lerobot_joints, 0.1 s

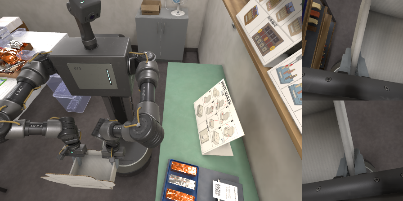R joints 90 7 -121 122 -73 -36 27, 440 -110 99, 37 -1 -93, -3 -100 0, 9. L joints 90 8 -119 120 -73 -35 21, 449 99 105, 37 -1 -93, -3 -100 0, 9. Torso joints 810. Base. Camera 740 320 978, -66 -4 -75, -4 100 -2
{"right_j1.pos": 89.7, "right_j2.pos": 7.2, "right_j3.pos": -121.2, "right_j4.pos": 121.7, "right_j5.pos": -72.9, "right_j6.pos": -35.9, "right_j7.pos": 26.7, "right_grip.pos": 8, "left_j1.pos": 89.6, "left_j2.pos": 7.9, "left_j3.pos": -118.8, "left_j4.pos": 120.1, "left_j5.pos": -72.7, "left_j6.pos": -35.2, "left_j7.pos": 20.8, "left_grip.pos": 8, "t1.pos": 809.7, "forward.pos": 0.0, "left.pos": 0.0, "turn_left.pos": 0.0}

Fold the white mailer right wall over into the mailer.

{"right_j1.pos": 89.7, "right_j2.pos": 7.3, "right_j3.pos": -121.0, "right_j4.pos": 121.3, "right_j5.pos": -72.7, "right_j6.pos": -35.7, "right_j7.pos": 26.0, "right_grip.pos": 7, "left_j1.pos": 89.5, "left_j2.pos": 8.1, "left_j3.pos": -118.8, "left_j4.pos": 119.8, "left_j5.pos": -72.3, "left_j6.pos": -35.3, "left_j7.pos": 20.2, "left_grip.pos": 5, "t1.pos": 809.8, "forward.pos": -0.1, "left.pos": 0.0, "turn_left.pos": 1.4}
